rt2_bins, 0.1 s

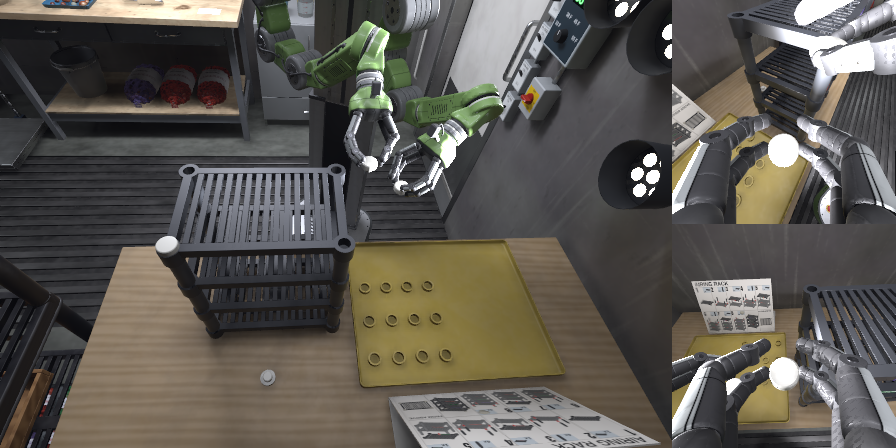R 518 227 451, 76 30 -58, 36 -93 0, 27, tips 18 -22 146, 18 21 147, -18 24 147, -18 -24 147. L 481 306 369, 63 -50 -59, -62 -79 0, 28, tips 18 22 147, 18 -22 147, -18 -24 147, -18 24 147. Base. Camera 1095 300 947, -60 -14 -79, -31 95 7

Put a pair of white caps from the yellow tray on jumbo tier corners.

0 135 110 134 129 127 120 200 128 128 128 128 128 128 128 127 128 128 128 128 132 117 139 129 129 125 199 128 128 128 128 128 128 128 128 128 128 128 128 128 128 128
